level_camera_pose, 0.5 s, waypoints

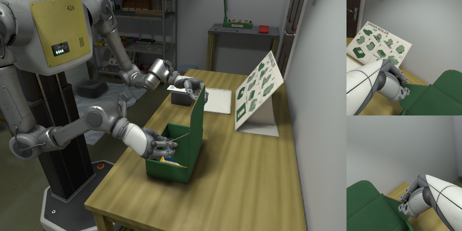R -6 462 554, 80 50 32, 37 0 -93, 0, tips 17 40 134, 25 54 136, 7 55 134, -11 47 60. L 113 463 837, 34 50 -80, -92 0 -39, 0, tips 17 -43 133, 25 -56 135, 7 -60 135, -11 -47 60. Base. Camera 1403, 0 54 84, 100 0 0
R498615389580550532537500407000t500500500i500500500m500500500r500500500 L528616459534550420408500461000t500500500i500500500m500500500r500500500 B500500500

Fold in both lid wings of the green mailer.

R495618402587550500500499400000t501516494i499494497m499497498r500499500 L517619452561550439429500429000t498490496i499505498m500506498
